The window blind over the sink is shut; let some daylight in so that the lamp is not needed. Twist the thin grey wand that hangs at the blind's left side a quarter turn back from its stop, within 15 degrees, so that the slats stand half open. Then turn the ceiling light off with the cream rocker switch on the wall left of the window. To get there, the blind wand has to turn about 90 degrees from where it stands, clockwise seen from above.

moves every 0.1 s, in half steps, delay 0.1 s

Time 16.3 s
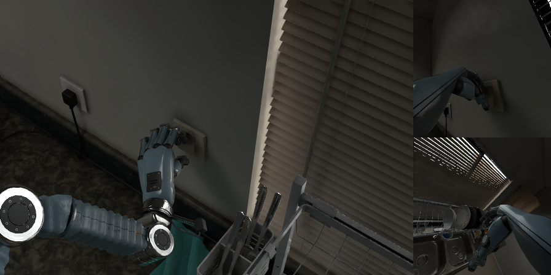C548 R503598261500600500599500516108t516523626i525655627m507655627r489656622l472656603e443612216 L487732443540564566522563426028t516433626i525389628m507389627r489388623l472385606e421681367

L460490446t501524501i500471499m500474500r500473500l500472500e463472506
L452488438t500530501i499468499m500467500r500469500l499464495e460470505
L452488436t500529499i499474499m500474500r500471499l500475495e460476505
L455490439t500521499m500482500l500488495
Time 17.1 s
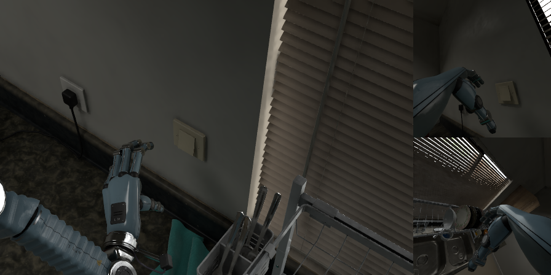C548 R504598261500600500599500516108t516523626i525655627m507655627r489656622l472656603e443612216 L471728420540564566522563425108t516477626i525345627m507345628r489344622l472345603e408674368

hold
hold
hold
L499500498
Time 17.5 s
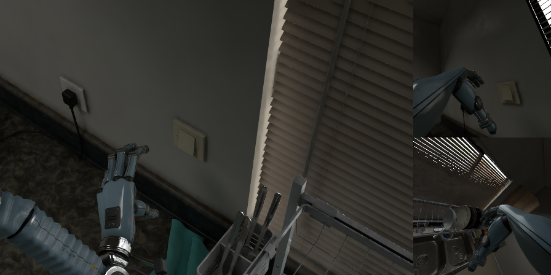C548 R504598262500600500599500516108t516523626i525655627m507655627r489656622l472656603e443612216 L470728419540564566522563425108t516478626i525345627m507345627r489344622l472344603e407674368

hold
hold
hold
L499498498
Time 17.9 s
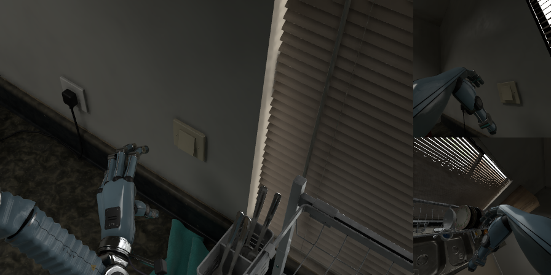C548 R504598261500600500599500516108t516523626i525655627m507655627r489656622l472656603e443612216 L470728419540564566522563425108t516478626i525345627m507345627r489344622l472344603e407674368

hold
hold
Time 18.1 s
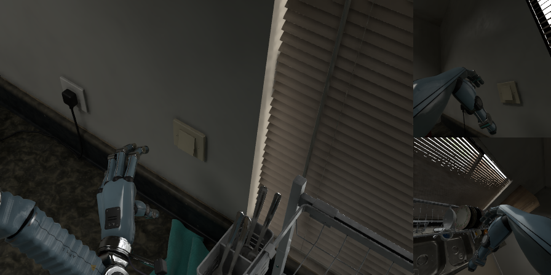C548 R504598261500600500599500516108t516523626i525655627m507655627r489656622l472656603e443612216 L470728419540564566522563425108t516478626i525345627m507345627r489344622l472344603e407674368

L499500498
hold
hold
hold
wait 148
done
